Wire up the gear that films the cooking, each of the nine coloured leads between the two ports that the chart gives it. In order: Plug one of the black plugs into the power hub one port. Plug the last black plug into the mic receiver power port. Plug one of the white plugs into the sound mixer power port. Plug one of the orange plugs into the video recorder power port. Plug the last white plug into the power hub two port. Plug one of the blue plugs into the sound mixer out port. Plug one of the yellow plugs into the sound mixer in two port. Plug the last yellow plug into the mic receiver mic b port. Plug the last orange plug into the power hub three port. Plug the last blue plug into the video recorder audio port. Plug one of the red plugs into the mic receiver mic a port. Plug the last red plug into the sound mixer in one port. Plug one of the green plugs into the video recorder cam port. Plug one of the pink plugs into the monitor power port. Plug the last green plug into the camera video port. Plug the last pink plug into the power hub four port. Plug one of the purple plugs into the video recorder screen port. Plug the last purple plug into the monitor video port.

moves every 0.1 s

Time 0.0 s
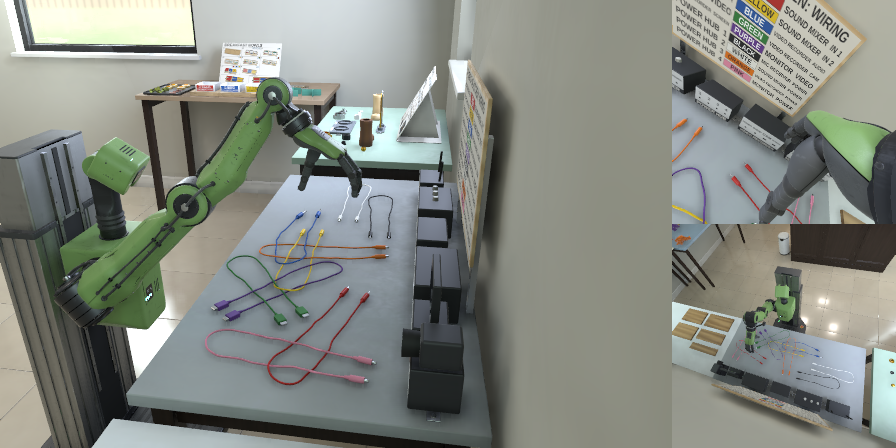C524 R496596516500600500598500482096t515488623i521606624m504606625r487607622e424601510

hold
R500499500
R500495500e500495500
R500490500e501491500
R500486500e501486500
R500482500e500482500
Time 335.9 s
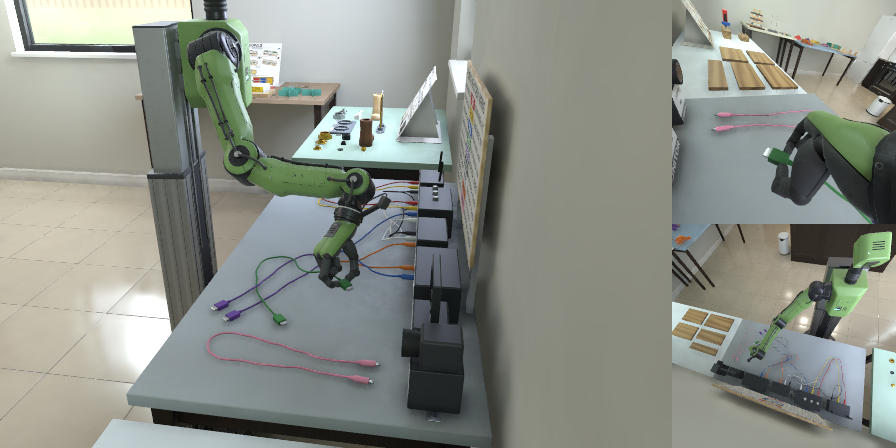C524 R505645497520595477421502438007t518532607i518562608m506545563r490543556e447594554

R501499502 B485499547
B485499547
B489500534
R500500499 B495500515
R500501498
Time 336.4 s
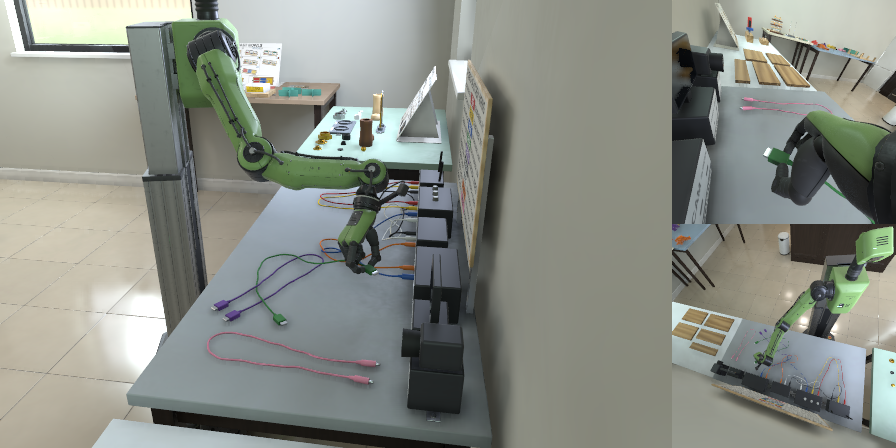C524 R518644511523595479429502429007t518532607i518562608m506545563r490543556e454594561

R500501499500500500500
R500500500
hold
hold
hold
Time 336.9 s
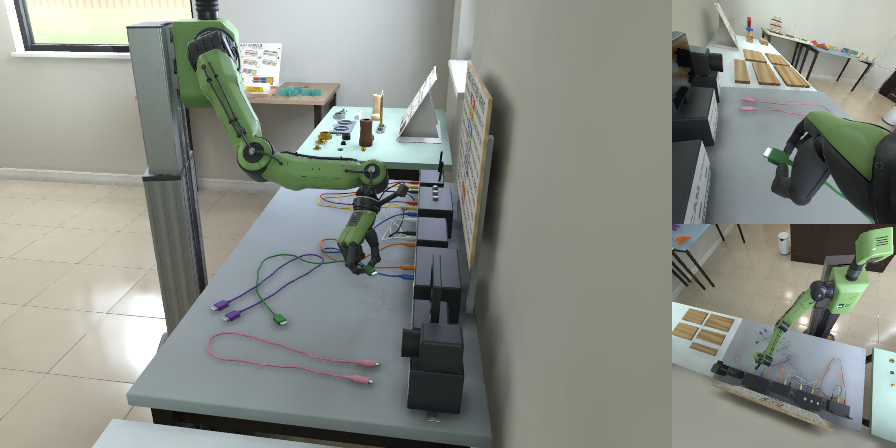C524 R517644510523595479429502430007t518532607i518562608m506545563r490543556e454594560

R501500500500499500500
R502501501500496501500
R504502502500491502500
R507504502500484503500
R510506503500478503500
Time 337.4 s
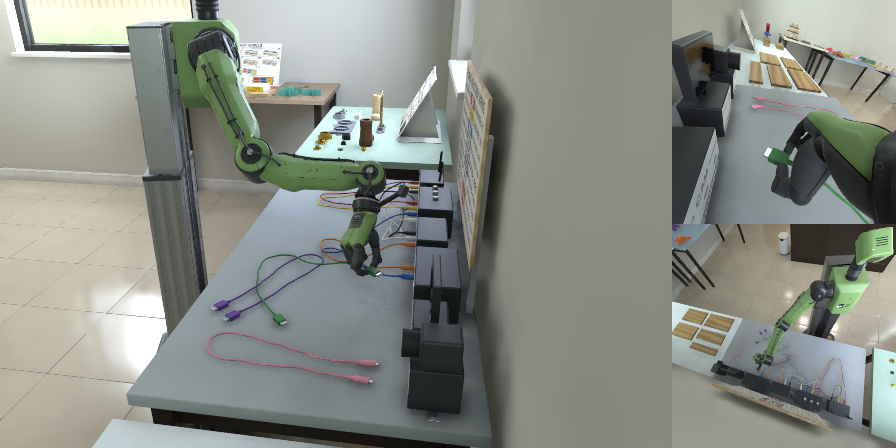C524 R520646511523596483442500419007t518532607i518562608m506545563r490543556e452595560

R513509503499473503500
R516511503498470503500
R519513503498471501500
R520515502498476499500
R518516501500484497500
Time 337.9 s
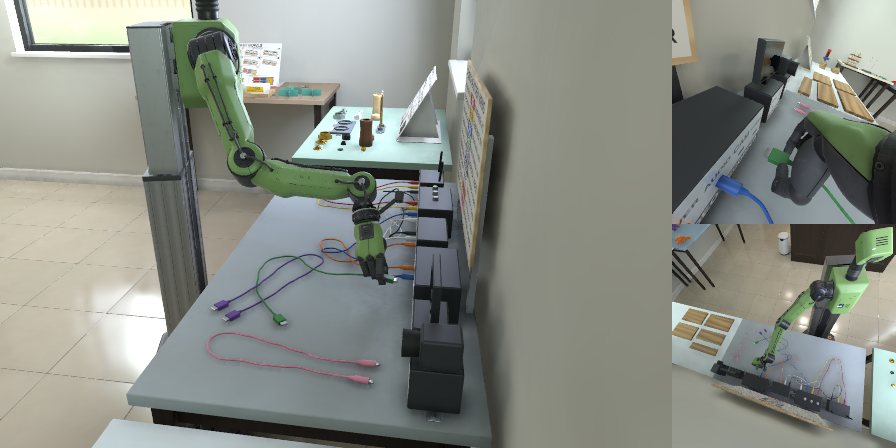C524 R529652512526596492486496401007t519532607i518562608m506545563r490543556e448597560

R515514500501491496500
R509508500
hold
R500500500500500499500
hold
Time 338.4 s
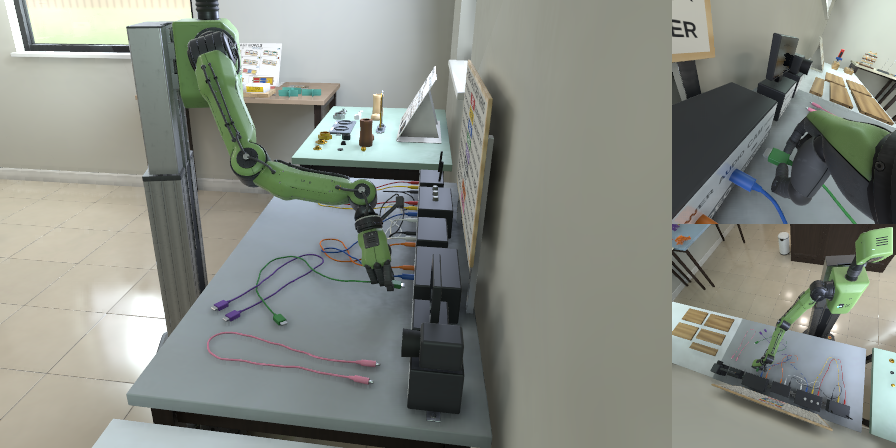C524 R532655512530595494491497400007t519532607i518562608m506545563r490543556e449598561

hold
hold
hold
R503500500501501500500
R506500500502501500500
R509500499502502500500
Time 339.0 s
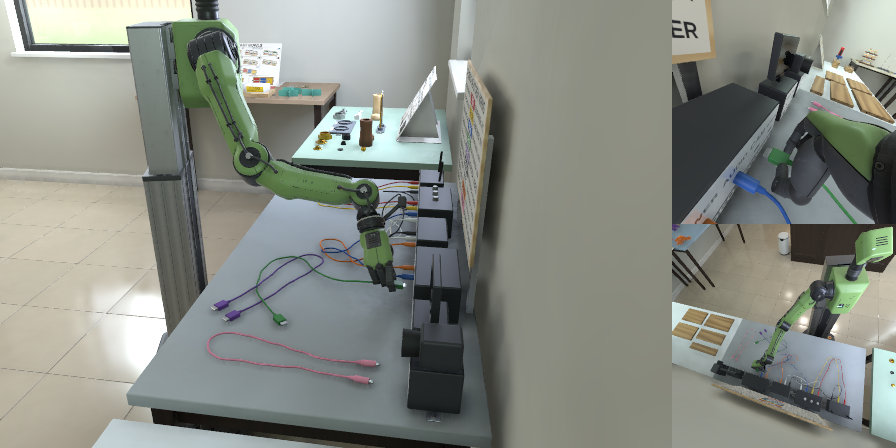C524 R533655512530595496490499401007t519532607i518562608m506545563r490543556e451597562

R509500498502502500500
R507500499502501500500
R505500499
R504499499
R504499499
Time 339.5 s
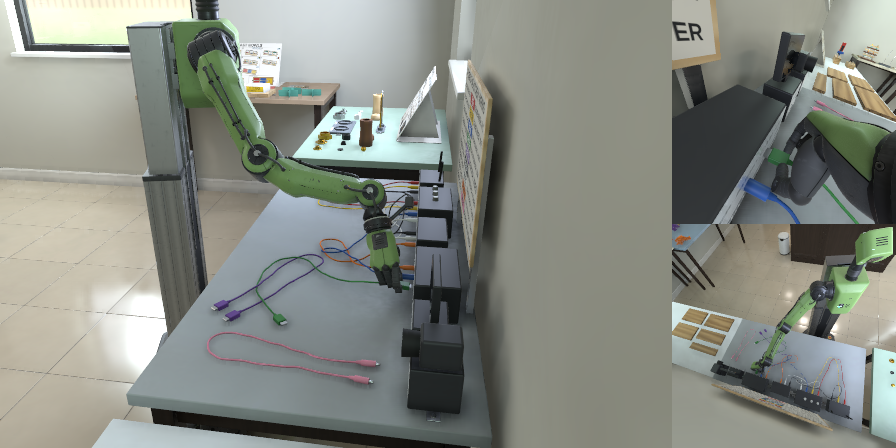C524 R537655511530595498488501401007t518532607i518562608m506545563r490543556e456596564

R504500500501501500500
R505500500501502499500
hold
hold
R503499501500500500500
hold
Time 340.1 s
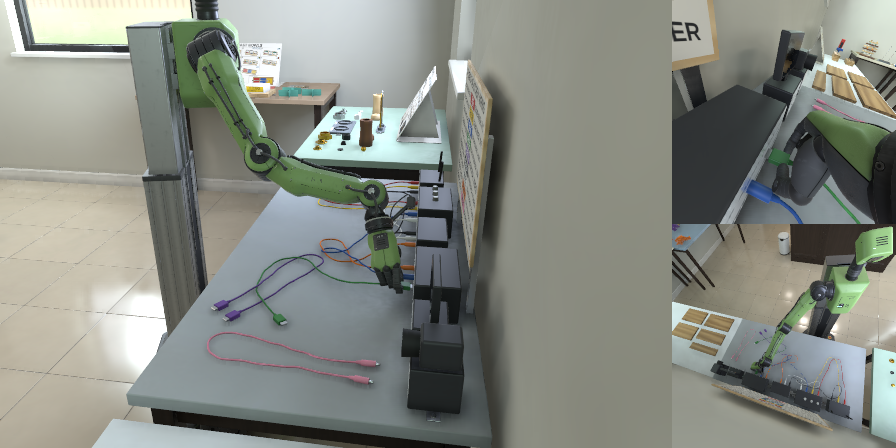C524 R537656511530595499486503401007t518532606i518562608m506545563r490543556e458595564

hold
R504499501501501499500
R505498501501502499500
R506498501501502499500
hold
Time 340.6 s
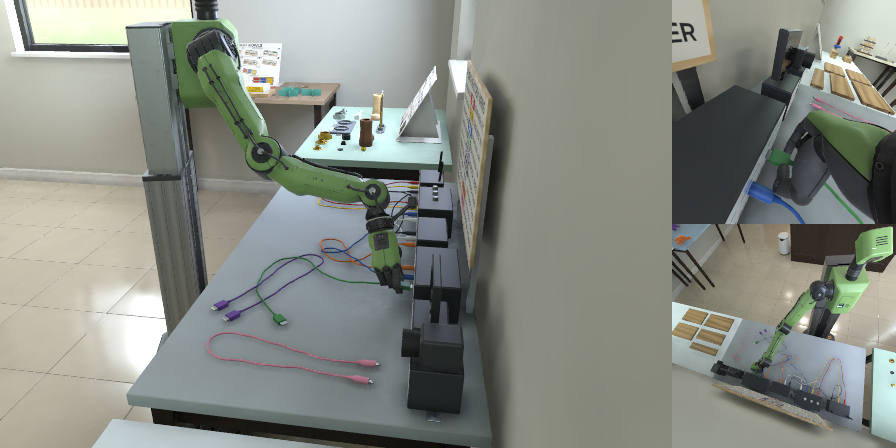C524 R538655511531595499484504401007t517532606i518562608m506545563r490543556e459595565

hold
hold
R505499502
R507499502500499499500
R508499502
R509499502
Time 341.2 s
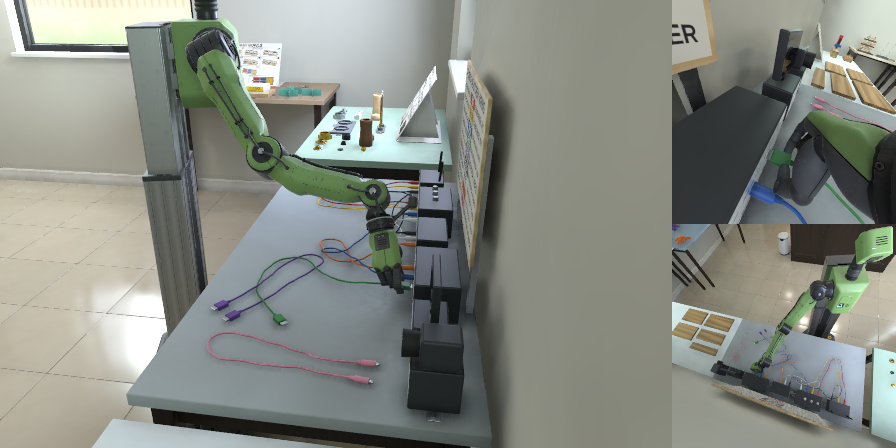C524 R538655511532595499484505401007t516532606i518563609m506545563r490543556e459594565

hold
R507499502500499500500
hold
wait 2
R507498502
R508498502500499499500
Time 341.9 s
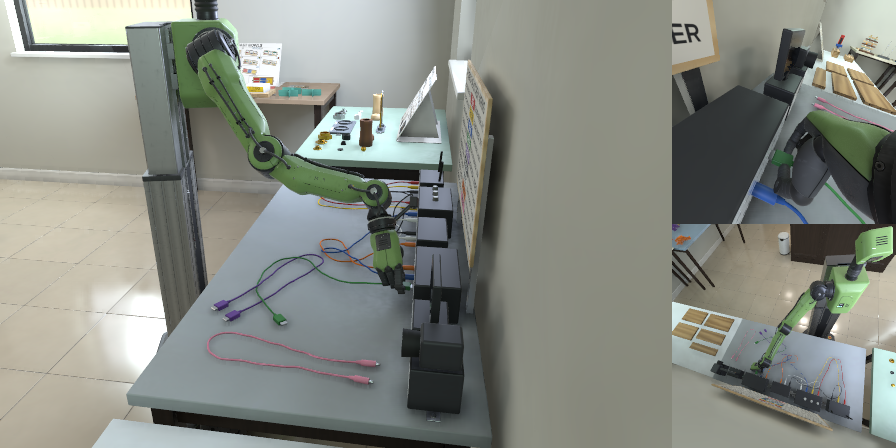C524 R539656511531595500484505401007t516532606i518563609m506545563r490543556e460594565

R509498502
R510498502
R510498502500499499500
hold
R508498502500499499500
hold
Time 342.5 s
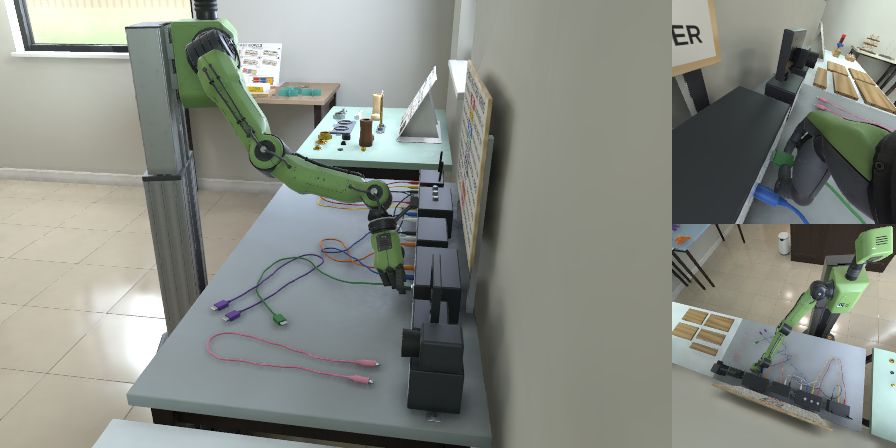C524 R539656511532595500485505401007t515532606i518563609m506545563r490543556e461594565

hold
R508498503
R509499503501500499500
R509499503
R509498503
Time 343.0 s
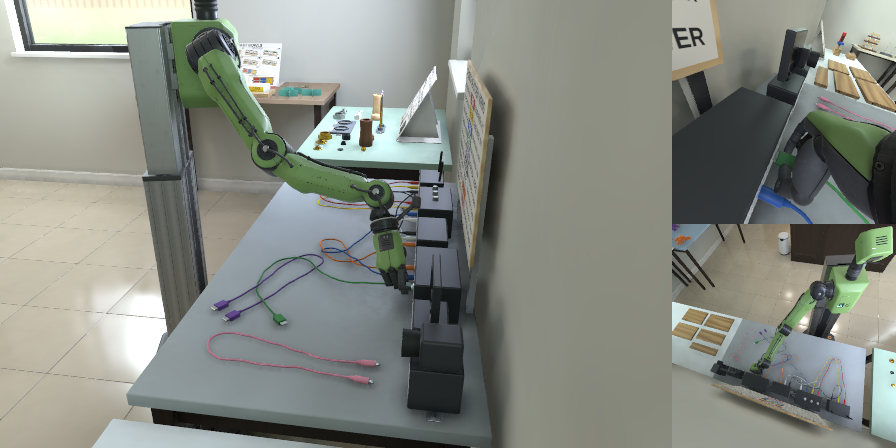C524 R541655511532595501485506401007t515532606i518563609m506545563r490543556e463593566

R508498503501499500500
hold
hold
Rt504518490i504479487
hold
R507499504
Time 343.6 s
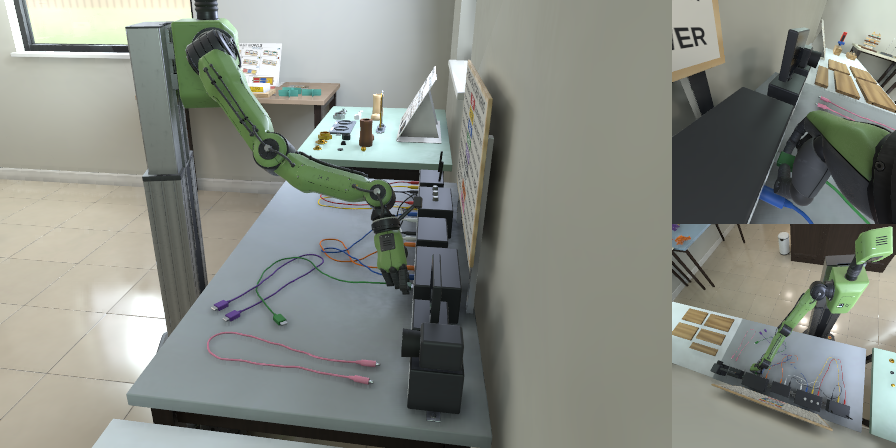C524 R541655511532595502485507401007t516532606i518563609m506545563r490543556e463592566

R508499504
R509498504
R509498504501499499500
hold
R508499504
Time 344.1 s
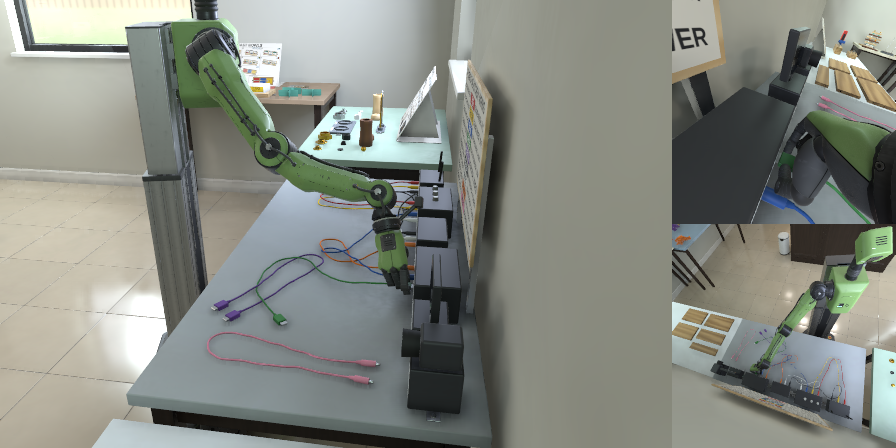C524 R541656511532595502484508402007t515532606i518563609m506545563r490543556e464592566

hold
R507498504
R507498504500499499500
hold
R504499503499497500500
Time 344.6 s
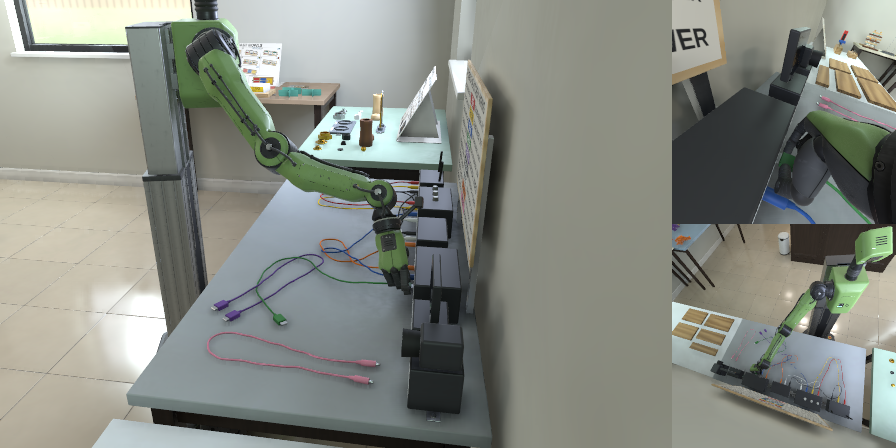C524 R542656511532595502485508401006t515532606i518563609m506545563r490543556e465592566

R500500501497494501500
R497501501496494501500
R496501501
R494501502499499501500
R491501503499501501500
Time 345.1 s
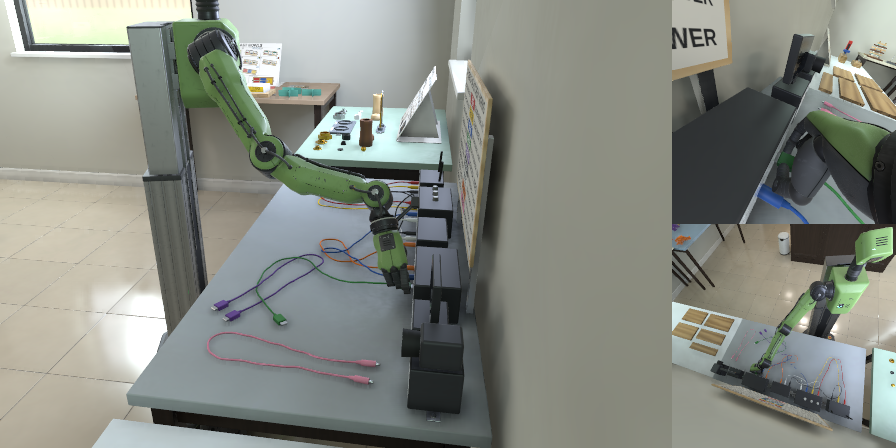C524 R540656511531595500490503401007t518532606i519563609m506545563r490543556e461594565

R488501503498501501500
R486501503498501501500
R484501503498502501500
R484500503498502501500
R488500502
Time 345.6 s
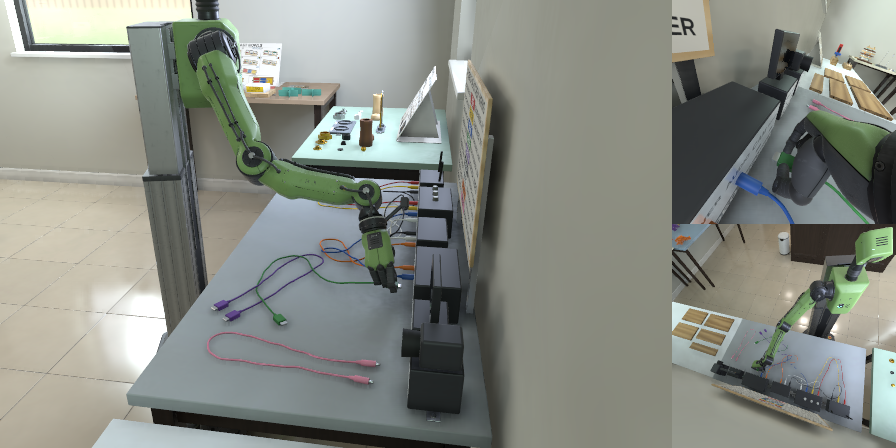C524 R533656512529595496487499401007t517532606i519562609m506545563r490543556e452597563

R494500502499500500500
R499500501
hold
hold
R493497501499501502500
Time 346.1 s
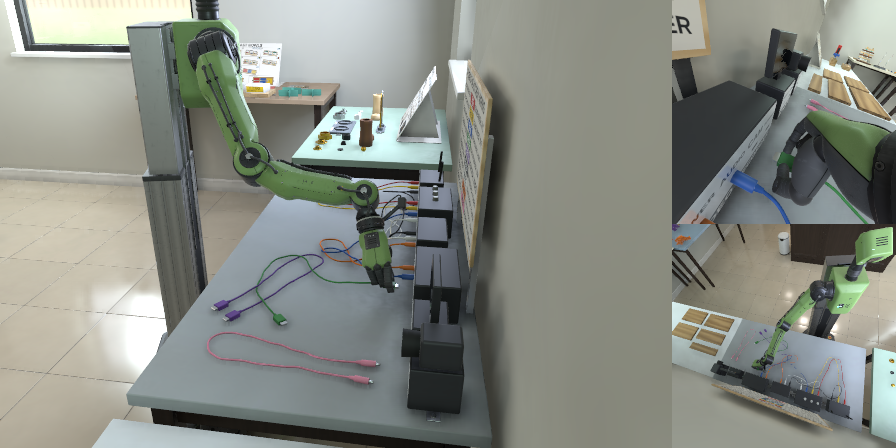C524 R532656512529595495487499401007t517532606i519562609m506545563r490543556e451598562

R485494501498503504500
R475495497498508502500
R468498492497513499500
R462504484497519496500
R461509480497522493500
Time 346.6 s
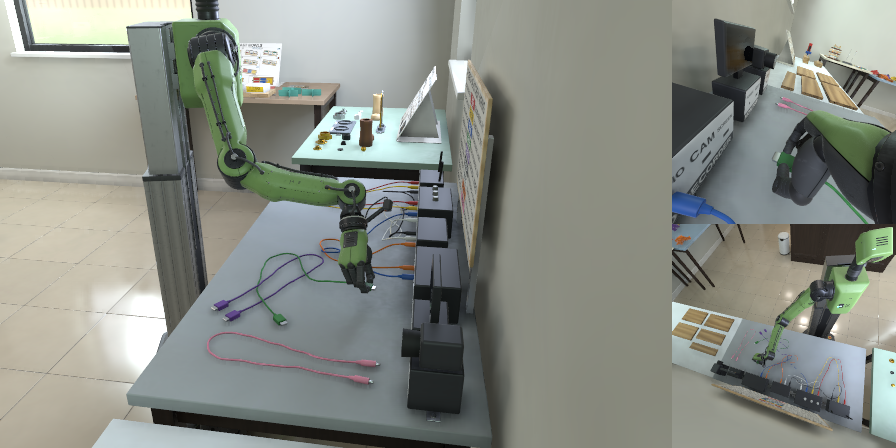C524 R517655508528595484465494406007t517532606i519562609m506545563r490543556e442598558

R467517482498519492500
R476521487499513493500
R487521493501507495500
R495517498502502497500
R499510500
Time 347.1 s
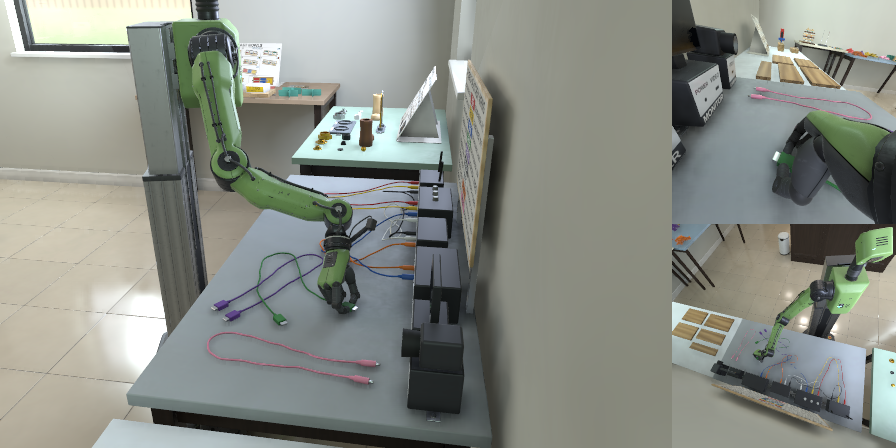C524 R508665503534592479450499413007t517532606i519562609m506545563r490543556e437599557

Rt501519490i504480486
hold
hold
Rt501514493i504484490
Rt500505498i501494497
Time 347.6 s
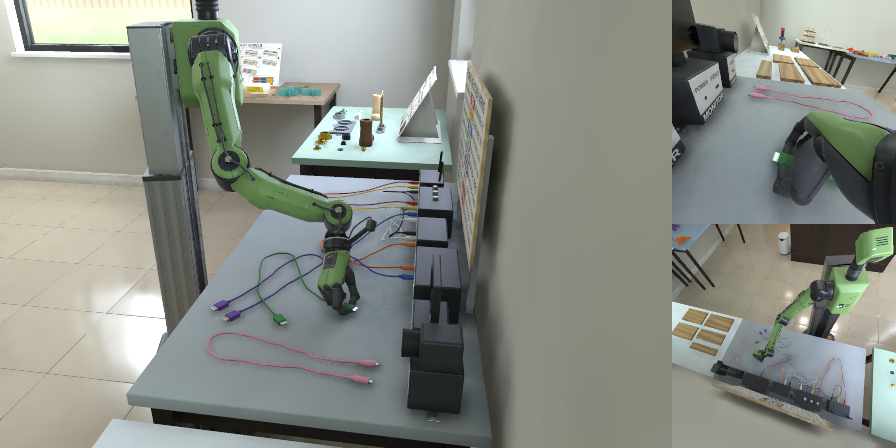C524 R508665503534592479450499413006t516532606i523562609m506545563r490543556e437599558

Rt500499500i498501500
Rt501497501i494503500
Rt501495502i498504500
Rt500495501i499504500
Rt500495500i499505500m500499505r500498504
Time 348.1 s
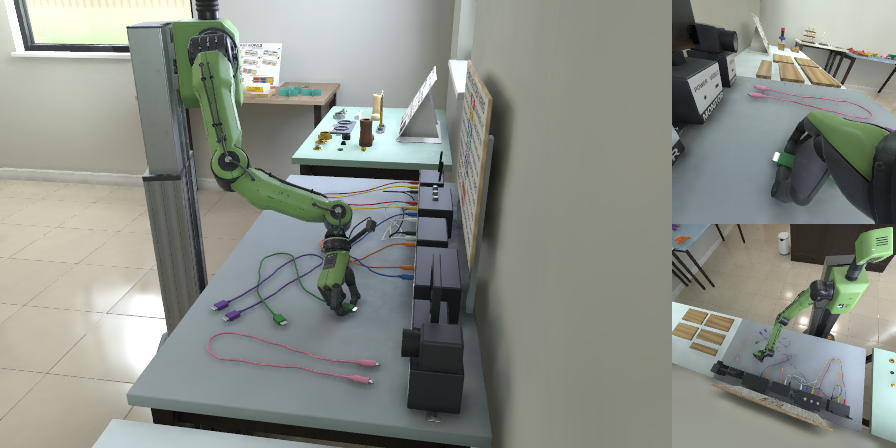C524 R508665503534592479451499413014t517527607i517567609m506545563r490543556e437599558

Ri499503499m500498507r500499505
Rm500498508r500500507
Ri500500499m500500506r500499506
R500499500m500501504r500499505
R498496501499501500500
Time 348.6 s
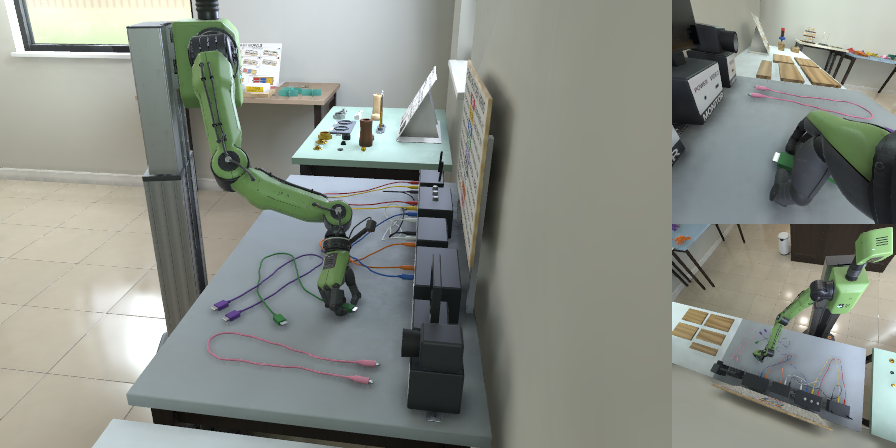C524 R508665503534592479450499413017t517525607i517569608m506543573r490541565e437599558

R496492503498501500500
R494487505497500500500m500500501
R492484506496500501500
R492485505497501501500
R494489504497501500500
